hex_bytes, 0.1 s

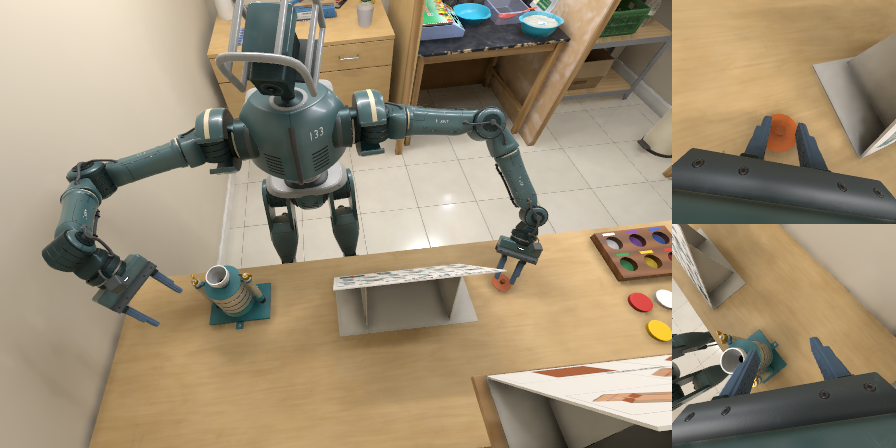R -418 663 247, 46 87 -19, -37 0 -93, 70. L 476 943 418, -28 75 -60, -91 -1 41, 34. Base. Camera 983, -5 83 56, 100 6 0

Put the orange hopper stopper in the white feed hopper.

8008008008008008005C77DB7FB829800800800B0A800800800
